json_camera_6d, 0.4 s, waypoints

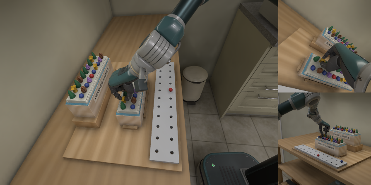R -57 18 501, 4 64 76, -98 -13 16, 3, tips 15 34 124, 16 60 126, 7 45 63, -10 42 56, -22 42 51. Camera 518, -10 -65 -75
{"arm": {"position": [-0.057, 0.018, 0.501], "rotation": [-0.201, 0.754, -0.626, -0.979, -0.130, 0.158], "gripper": 0.003, "thumb": [0.015, 0.034, 0.124], "index": [0.016, 0.060, 0.126], "middle": [0.007, 0.045, 0.063], "ring": [-0.010, 0.042, 0.056], "little": [-0.022, 0.042, 0.051]}}

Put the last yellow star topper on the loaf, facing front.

{"arm": {"position": [-0.052, -0.015, 0.463], "rotation": [-0.202, 0.753, -0.626, -0.978, -0.122, 0.169], "gripper": 0.016, "thumb": [0.015, 0.023, 0.124], "index": [0.015, 0.071, 0.125], "middle": [0.006, 0.044, 0.069], "ring": [-0.010, 0.040, 0.063], "little": [-0.022, 0.039, 0.056]}}
